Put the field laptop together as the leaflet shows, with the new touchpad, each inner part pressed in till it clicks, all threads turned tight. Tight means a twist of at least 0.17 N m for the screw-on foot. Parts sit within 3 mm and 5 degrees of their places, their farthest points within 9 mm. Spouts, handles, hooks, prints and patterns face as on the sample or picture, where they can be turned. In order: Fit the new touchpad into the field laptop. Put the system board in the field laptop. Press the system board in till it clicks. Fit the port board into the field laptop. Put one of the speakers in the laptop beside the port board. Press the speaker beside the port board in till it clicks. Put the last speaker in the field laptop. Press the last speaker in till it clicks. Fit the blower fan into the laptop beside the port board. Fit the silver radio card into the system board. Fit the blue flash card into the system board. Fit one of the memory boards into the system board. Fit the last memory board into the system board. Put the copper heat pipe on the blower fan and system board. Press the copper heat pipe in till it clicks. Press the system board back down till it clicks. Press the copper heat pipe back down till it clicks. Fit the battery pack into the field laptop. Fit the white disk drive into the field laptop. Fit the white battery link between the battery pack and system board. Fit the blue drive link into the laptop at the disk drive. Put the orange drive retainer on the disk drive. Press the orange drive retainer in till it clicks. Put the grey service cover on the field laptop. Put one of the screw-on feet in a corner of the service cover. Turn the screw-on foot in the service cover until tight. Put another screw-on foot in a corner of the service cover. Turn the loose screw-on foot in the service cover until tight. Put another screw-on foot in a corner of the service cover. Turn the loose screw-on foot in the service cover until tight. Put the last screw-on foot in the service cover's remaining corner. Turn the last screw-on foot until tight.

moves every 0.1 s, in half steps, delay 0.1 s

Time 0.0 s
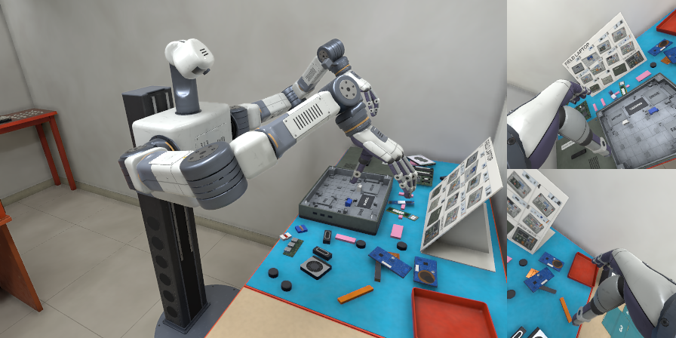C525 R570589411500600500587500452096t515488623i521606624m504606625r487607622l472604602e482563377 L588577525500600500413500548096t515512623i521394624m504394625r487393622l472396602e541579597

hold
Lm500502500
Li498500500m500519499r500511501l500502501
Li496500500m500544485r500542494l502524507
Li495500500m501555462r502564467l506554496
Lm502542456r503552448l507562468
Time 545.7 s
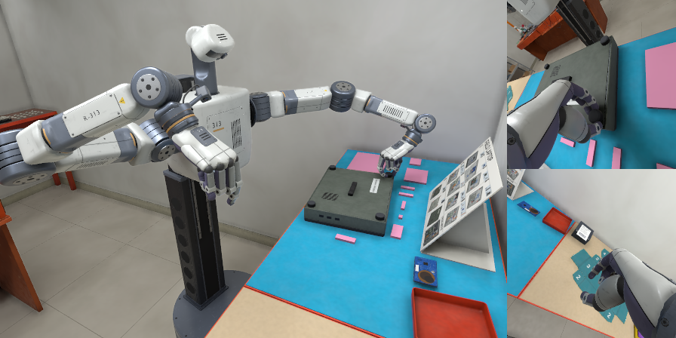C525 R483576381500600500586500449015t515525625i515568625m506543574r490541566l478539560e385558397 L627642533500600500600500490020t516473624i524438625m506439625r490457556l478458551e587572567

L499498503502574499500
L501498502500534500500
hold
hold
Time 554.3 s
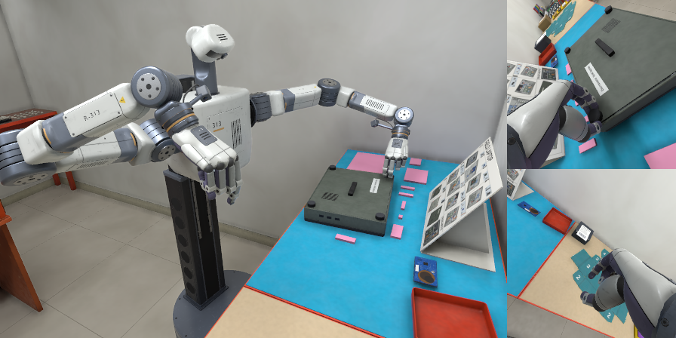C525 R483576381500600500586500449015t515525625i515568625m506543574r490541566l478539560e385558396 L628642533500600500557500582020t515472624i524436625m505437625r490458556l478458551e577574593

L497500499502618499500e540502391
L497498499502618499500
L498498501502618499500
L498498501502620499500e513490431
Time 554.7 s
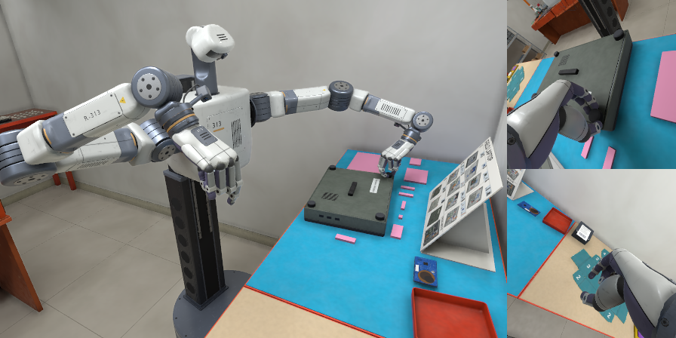C525 R483576381500600500586500449015t515525625i515568625m506543574r490541566l478539560e385558396 L628642533500600499598500519020t516472624i524436625m505438625r490458556l478458551e585574574

L498498501502610499500
L498498501502574499500
L499498503503536501500
hold
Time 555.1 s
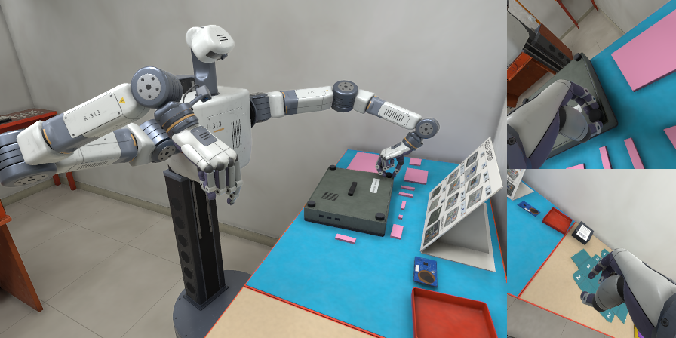C525 R483576381500600500586500449015t515525625i515568625m506543574r490541566l478539560e385558396 L627642533500600499591500460020t516472624i524436625m505438624r490458556l478458551e587572564

hold
hold
L498498501501498497500t499492498i499503499m500503499
Lt500499500i500500501m500501500
L498498501501496497500t500502500i500498500m500498500
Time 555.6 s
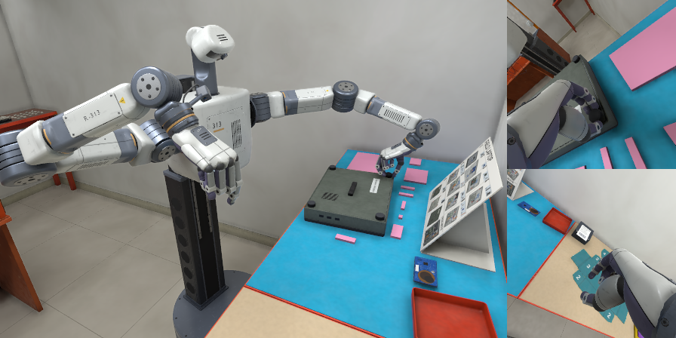C525 R483576381500600500586500449015t515525625i515568625m506543574r490541566l478539560e385558396 L627642533500600500591500458021t516472624i524436625m505438625r490458556l478458551e587572564

L500498500500488500500t500504500i500496500m500496500
L500500500500454500500t500506500i500493500m500491500r500501502l500501501
L501502502500416500500t499505500r500503503l501503503e495508528
L501502502500390500500t499502500r500501506l501502505
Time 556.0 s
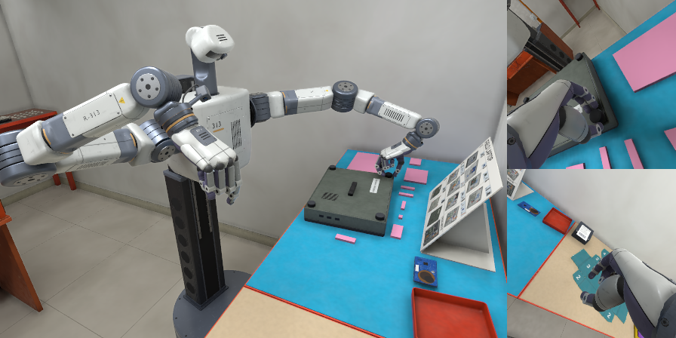C525 R483576381500600500586500449015t515525625i515568625m506543574r490541566l478539560e385558396 L627642532500600500595500468029t516477624i524432625m506433625r490458556l478459551e587573564

L501500502500386500500m501498500r500501504
L500500500500384500500r500500503l500500502e479502586
L500498500500386500500r500500502l500500502
L500498500500386500500r500500502
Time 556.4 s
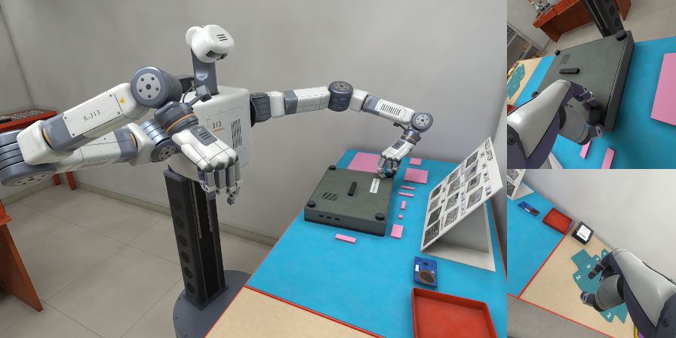C525 R483576381500600500586500449015t515525625i515568625m506543574r490541566l478539560e385558396 L627642533500600501587500549036t515479624i524428625m506428625r490460562l478461556e583574581

L501500502497384499500i499499500r500500502e447498613
L501500502497384499500r500500502l501500502
L500500500499384498500r500500502
L499500498499392498500r500500502
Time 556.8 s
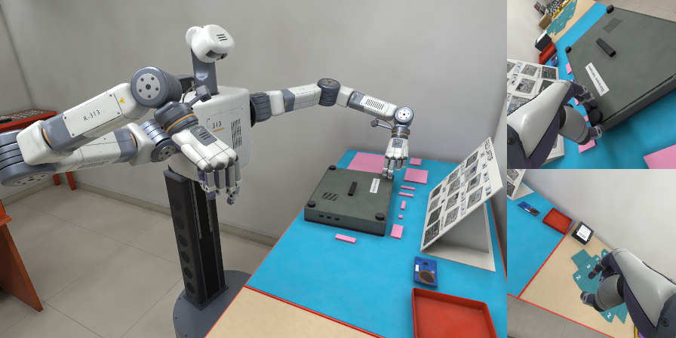C525 R483576381500600500586500449015t515525625i515568625m506543574r490541566l478539560e385558396 L628642533499600501539499592036t515479624i524428625m506428625r490460564l478461558e576573596

L499500498499400498500l500500501
L500500500497406499500
L500498500497412499500
L500500500500418500500
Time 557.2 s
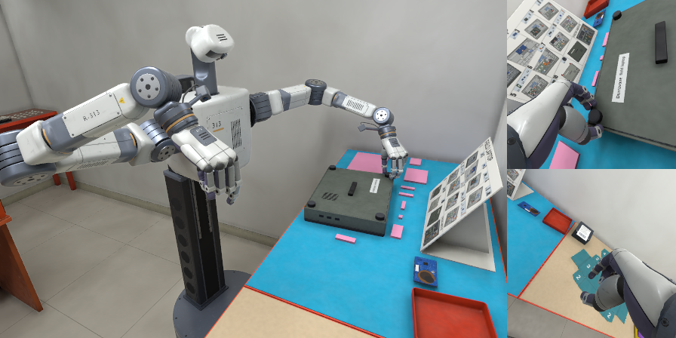C525 R483576381500600500586500449015t515525625i515568625m506543574r490541566l478539560e385558396 L628642533499600501472499596036t515479624i523428625m506428625r490460566l479461559e565576610

L499500498500420500500
L500502500500420500500
L502500499500418500500
L503500501500412500500
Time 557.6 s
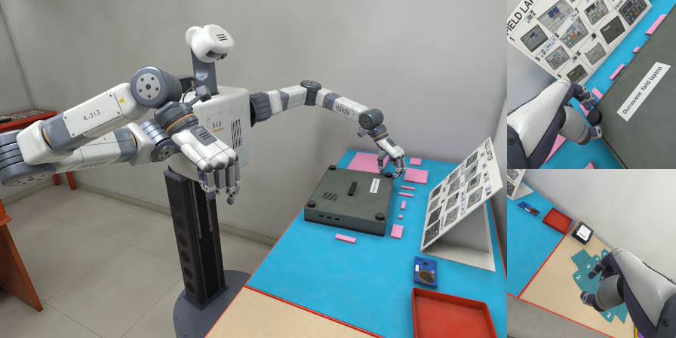C525 R483576381500600500586500449015t515525625i515568625m506543574r490541566l478539560e385558396 L627642533499600500427499568036t515479624i523428625m506428625r490460566l479461559e561577614

L502500499500404500500
L502500499502398499500e540484456
Re498500501 L502500499502392499500e553476437
L500500500502388499500
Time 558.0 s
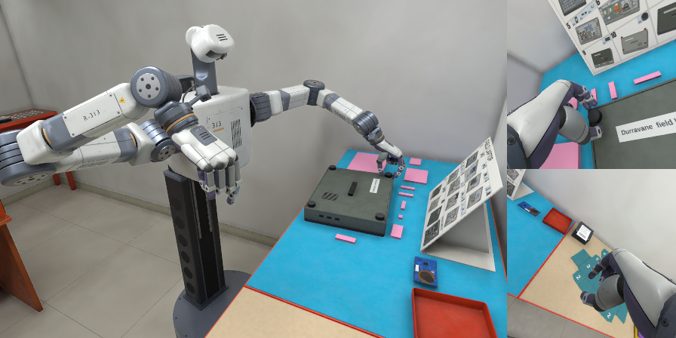C525 R483575381500600500586500449015t515525625i515568625m506543574r490541566l478539560e385558396 L628642533499600500400499505036t515479624i523428625m507427625r490460566l479461559e569575606

L501500502502384499500
L501500502501384502500e558478403
L501500502501382502500
L500500500503392501500
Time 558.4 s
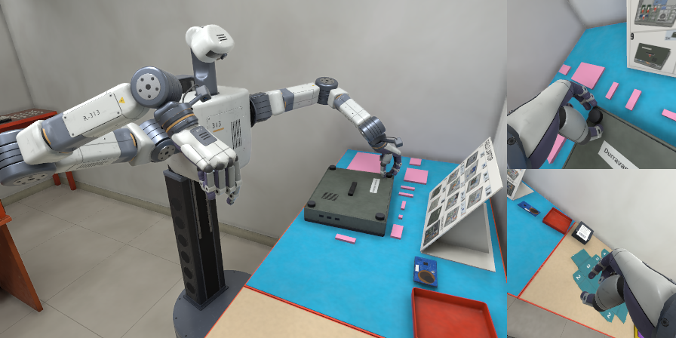C525 R483576381500600500586500449015t515525625i515568625m506543574r490541566l478539560e385558396 L628642533500600499418500443036t515479624i523428625m507428625r490460566l479461559e577572594

L497500499503426501500e527496436
L497500499501466502500
hold
hold
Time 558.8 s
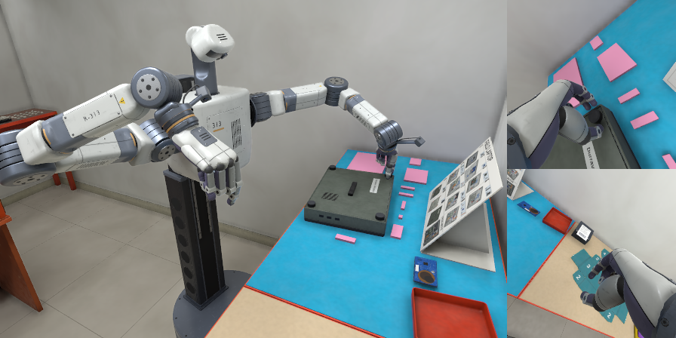C525 R483576381500600500586500449015t515525625i515568625m506543574r490541566l478539560e385558396 L628642533500600500457500410036t515479624i523428625m507428625r490460566l479461559e582570582

hold
L502502499t500495500i500505500m500504500
L503502501
L501500502500502500500m500504500
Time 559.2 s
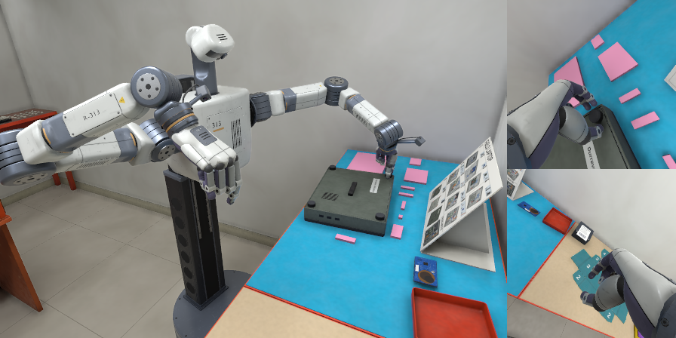C525 R483576381500600500586500449015t515525625i515568625m506543574r490541566l478539560e385558396 L628642533500600500457500410032t515476624i523430625m507429625r490460566l479461559e582570582

Lt500496500i500505500m500504500
L500500500500504500500t500501500i500505500m500504500
L500500500500508500500i500505500m500504500
L500500500500530500500i500505500m500504500
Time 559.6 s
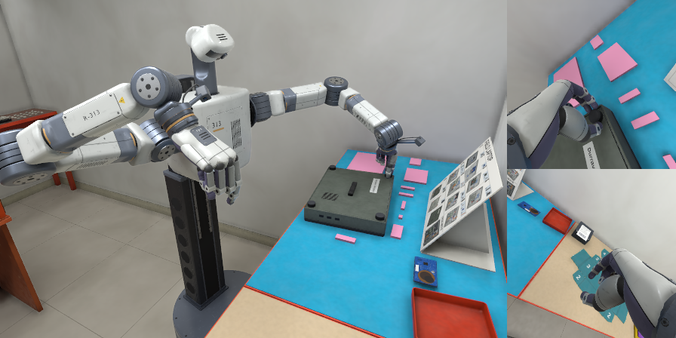C525 R483576381500600500586500449015t515525625i515568625m506543574r490541566l478539560e385558396 L628642533500600500456500410025t515474624i523435625m507434625r490460566l479461559e582570582

L500500500500556500500i501500500m500504500
L500500500500584500500t500499500i500501500m499500500
L500500500500602500500t500490498i499505498m500503498r500500499l500500499
L499500498500614500500t501481495i498510497m500507497r500500497l501500497
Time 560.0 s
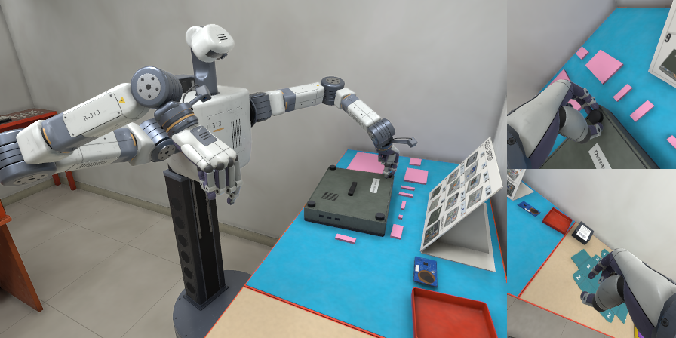C525 R483576381500600500586500449015t515525625i515568625m506543574r490541566l478539560e385558396 L628642533500600500430500429024t516476624i524436626m506437625r490460566l479461559e579571589

L499500498498616501500t501477493i498512496m500510496
L500500500497614499500t502477493i498513496m499510496r500500497
L500500500497610499500t502478493r500500497l501500498
L500500500499604498500l501500498
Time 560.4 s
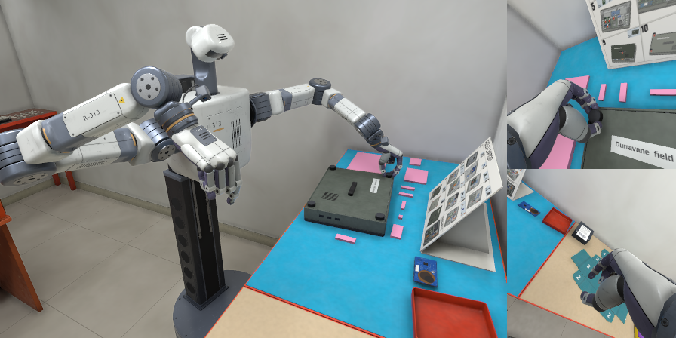C525 R483576381500600500586500449015t515525625i515568625m506543574r490541566l478539560e385558396 L628642533499600500400499505020t515472624i523437625m506438625r490460563l479461556e566576609

L500500500498594501500r500500497l500500498
L500500500498582501500t502479493r500500497l500500498
L500500500498574501500
L500498500497564499500r500499497l500499498
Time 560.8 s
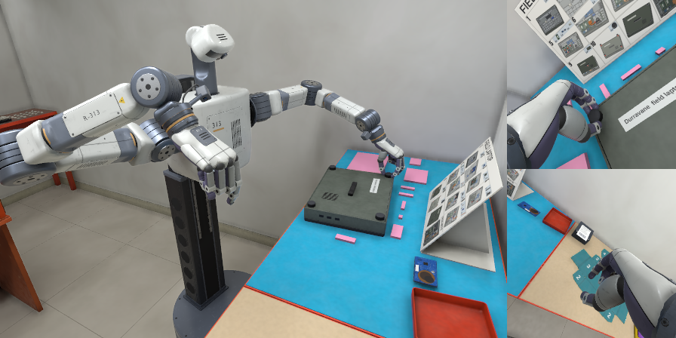C525 R483576381500600500586500449015t515525625i515568625m506543574r490541566l478539560e385558396 L628642533500600500421499562020t515472624i523437626m505438625r490460559l479461554e561577614

L500498500497558499500
L500498500500554500500
L500498500500552500500
L500498500500552500500t501479493r499499499l500499499
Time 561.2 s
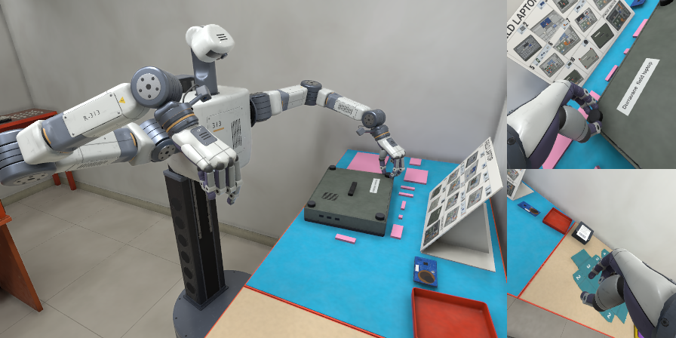C525 R483576381500600500586500449015t515525625i515568625m506543574r490541566l478539560e385558396 L628642533500600500446500584020t516472624i523437626m505438625r491459557l479460552e562577613

L500498500500550500500
L500498500500552500500
Re500502500 L500498500500552500500r500498499l500499500e525488472
L500498500499552498500
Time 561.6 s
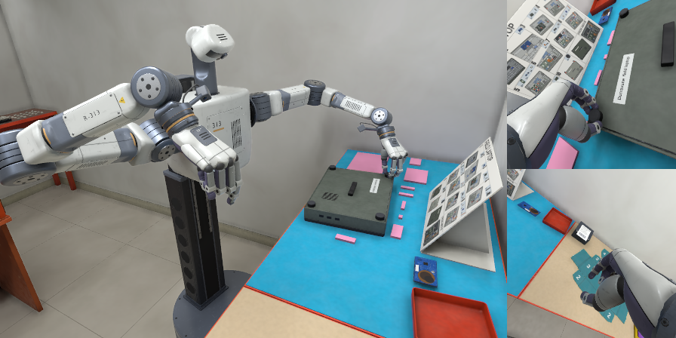C525 R483576381500600500586500449015t515525625i515568625m506543574r490541566l478539560e385558396 L628642533499600500477500597020t516472624i523437626m505438625r490459556l478459551e566576609

L500498500499552498500
L497500499500552500500
L497498499502552499500t498479493i498514495
L498498501502552499500
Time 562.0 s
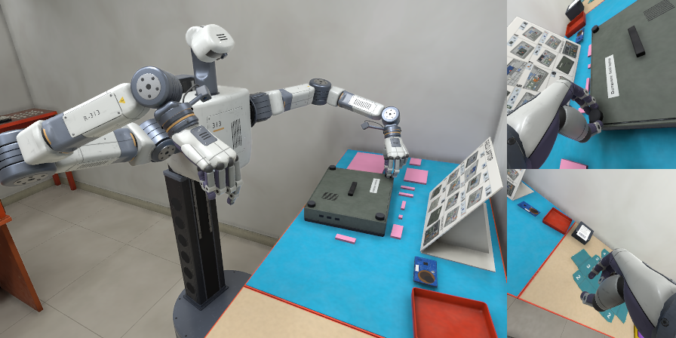C525 R483576381500600500586500449015t515525625i515568625m506543574r490541566l478539560e385558396 L628642533500600499511501599020t518472624i523437626m505438624r490457556l478458551e571574603

L498498501500550500500e526490456
L498498501500538500500
L498498501500484500500
Lt496479493m501508497
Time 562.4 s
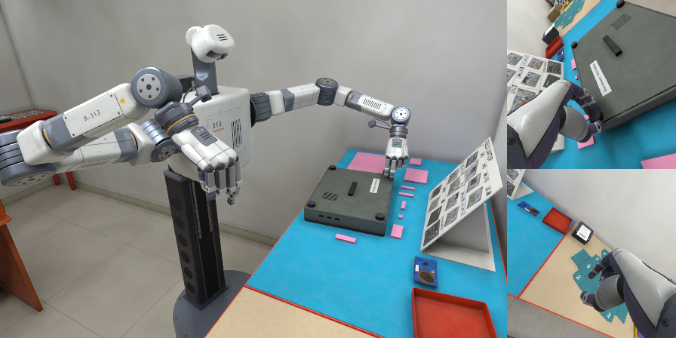C525 R483576381500600500586500449015t515525625i515568625m506543574r490541566l478539560e385558396 L628642532500600500541500591020t518472624i523437626m505439624r490457556l478458551e575573597

hold
hold
hold
L500498500502506499500t498477492i498515495m500510496
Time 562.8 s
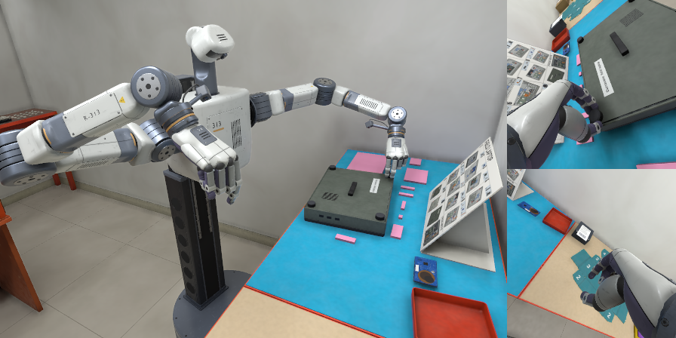C525 R483576381500600500586500449015t515525625i515568625m506543574r490541566l478539560e385558396 L628642533500600500528500596020t516473624i523437626m506438625r490457556l478458551e574573599

L498498501500512500500t498476492
L498500501500524500500
L500498500500534500500m499510495
L500498500500540500500
